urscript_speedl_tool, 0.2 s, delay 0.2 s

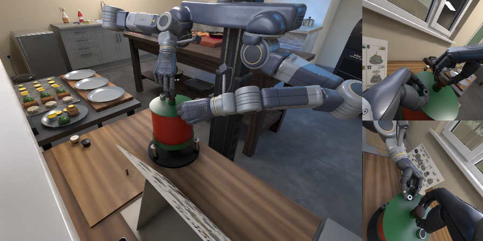R -38 301 631, 0 100 0, -9 0 -100, 25, tips 14 27 124, 24 69 125, 6 66 125, -10 42 56, -22 41 51. L 2 339 583, -39 50 77, 89 0 45, 6, tips 16 -30 124, 16 -57 125, 7 -45 63, -10 -43 56, -22 -42 51. Base. Camera 582, 0 56 83, 100 0 0

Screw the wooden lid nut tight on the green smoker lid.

speedl(in_tool([0.000, -0.001, -0.004, -0.04, -0.02, 1.18]), a=5) # right
rq_move(235) # right
set_thumb([-0.010, -0.036, 0.012]) # right
set_index([0.005, 0.019, 0.008]) # right
set_middle([0.001, 0.013, 0.008]) # right
set_ring([0.000, 0.000, 0.000]) # right
set_little([0.000, 0.000, 0.000]) # right
speedl(in_tool([-0.001, 0.001, -0.002, 0.00, 0.00, 0.00]), a=5) # left
rq_move(255) # left
set_thumb([0.000, 0.000, 0.000]) # left
set_index([0.000, 0.000, 0.000]) # left
set_middle([0.000, 0.000, 0.000]) # left
set_ring([0.000, 0.000, 0.000]) # left
set_little([0.000, 0.000, 0.000]) # left
set_base([0.000, 0.000, 0.00])
